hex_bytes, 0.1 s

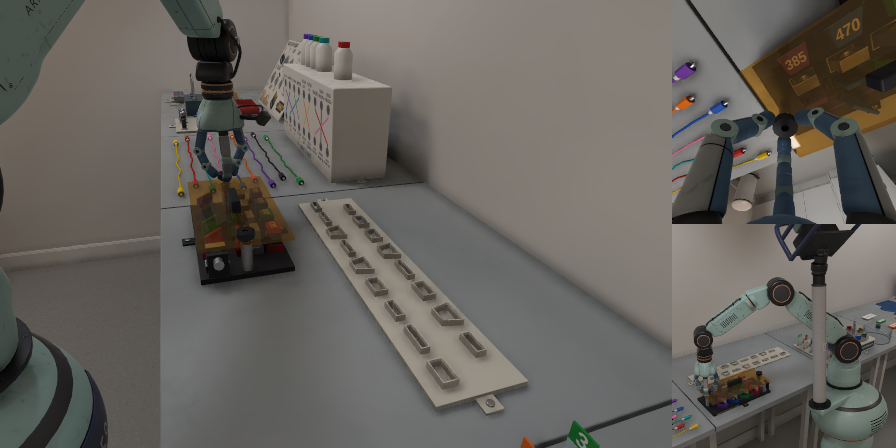R -221 309 879, 0 100 0, -64 0 -77, 28, tips 0 -20 147, 20 11 147, -19 12 147. Base. Camera 393, 1 43 90, 100 -3 0

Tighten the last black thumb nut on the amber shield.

7FC7FE7FD80A800AA7EDC8008467DF79C7D07CC85C7CD7CB800800800
